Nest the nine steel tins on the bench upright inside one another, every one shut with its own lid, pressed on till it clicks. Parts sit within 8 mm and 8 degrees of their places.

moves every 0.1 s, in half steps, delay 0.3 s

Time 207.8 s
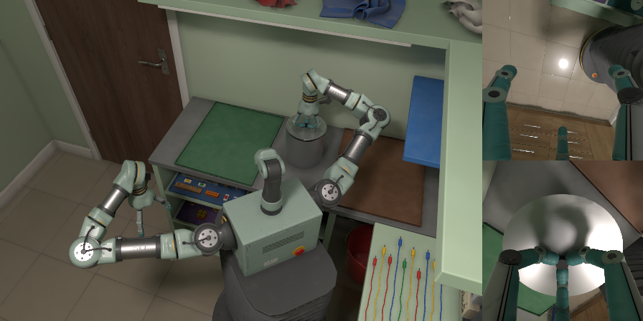C547 R560792566500600500480500402012t500485631i512507631m488507631e619755533 L405802461500600500591500541142t500582647i571459647m429459647e377766401

Rt500513492i484491487m517491487
R502520500
hold
hold
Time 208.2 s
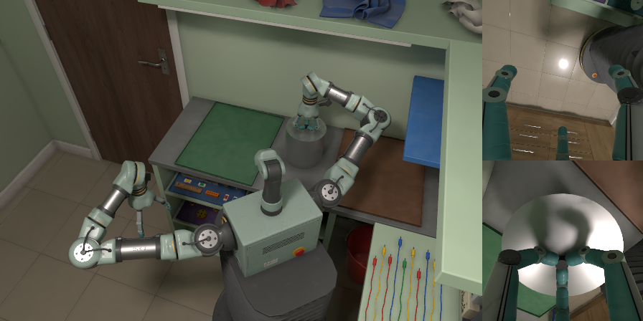C547 R560794566499600501480501402012t500485630i512506630m488506630e619756533 L405802461500600500591500541142t500582647i571459647m429459647e377766401

R502506500
R502494500
R502490500
hold
hold
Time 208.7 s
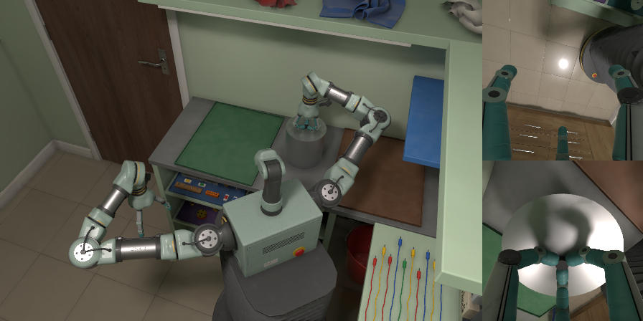C547 R560794566499600500480500402012t500485630i512507630m488507630e619756533 L405802461500600500591500541142t500582647i571459647m429459647e377766401

hold
Rt500509494i487492490m513492490
Rt500503498i495497497m505497497
Rt500499500i501500500m500501500
Rt500498500i501501500m499501500
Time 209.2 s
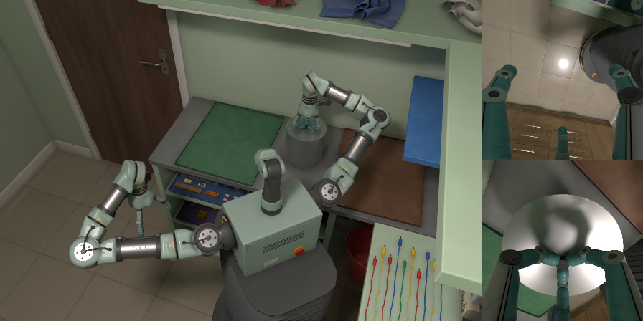C547 R560794566500600500480500402012t500486631i512508631m488507631e619756533 L405802461500600500591500541142t500582647i571459647m429459647e377766401

Rt500497499i502501499m498501499
Rt500496500i503501499m497501499
Rt500488502i511506500m489506500
Rt500486502i514507502m486508502
